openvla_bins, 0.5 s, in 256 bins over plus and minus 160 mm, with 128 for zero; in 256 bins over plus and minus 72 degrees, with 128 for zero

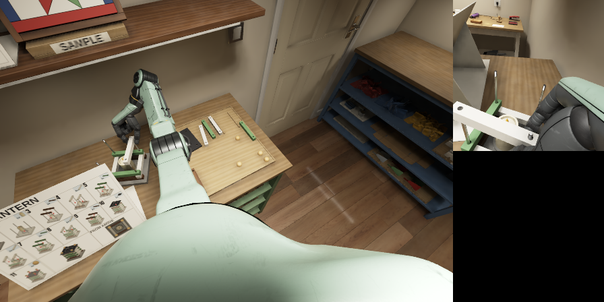R -404 -44 808, 8 85 51, -99 11 -2, 4, tips 23 39 149, 22 70 150, 9 54 75, -14 52 67. Base. Camera 806, 0 -55 -83

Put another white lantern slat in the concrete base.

128 150 161 129 127 128 0 125 115 132 126 140 133 127 126 139 128 125 138 128 128 128
